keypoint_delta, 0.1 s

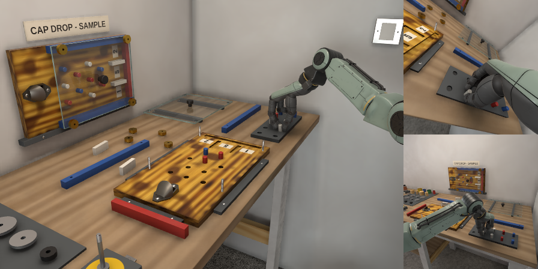R 275 419 1091, 0 100 0, -74 0 68, 8, tips 20 43 149, 31 71 151, 8 70 150, -14 48 80. Base. Camera 455, 0 39 92, 100 0 0

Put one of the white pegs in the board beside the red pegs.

R500500500494500506506500495t500502500i500494499m500496500r500500500 B500500500
